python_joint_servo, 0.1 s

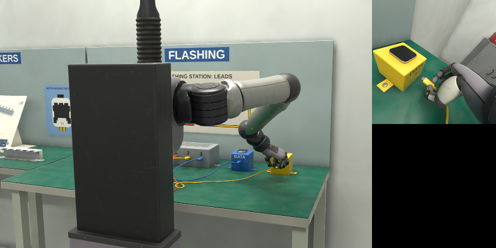R joints 101 37 48 91 56 73 -19, 586 -241 37, 42 5 -91, 9 -100 -1, 2, tips 16 27 92, 16 47 92, 5 36 54, -8 32 49. Torso joints 755. Base. Camera -1014 -549 452, 91 38 -15, 38 -92 -2
arm.servo_j([1.767, 0.650, 0.842, 1.582, 0.982, 1.272, -0.335])
arm.gripper.move(0.002)
arm.move_thumb(0.016, 0.027, 0.092)
arm.move_index(0.016, 0.047, 0.092)
arm.move_middle(0.005, 0.036, 0.054)
arm.move_ring(-0.008, 0.032, 0.049)
torso.move(0.755)
base.move(0.000, 0.000, 0.000)

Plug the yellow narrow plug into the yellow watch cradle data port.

arm.servo_j([1.752, 0.631, 0.852, 1.521, 0.985, 1.234, -0.384])
arm.gripper.move(0.000)
arm.move_thumb(0.019, 0.053, 0.072)
arm.move_index(0.021, 0.026, 0.074)
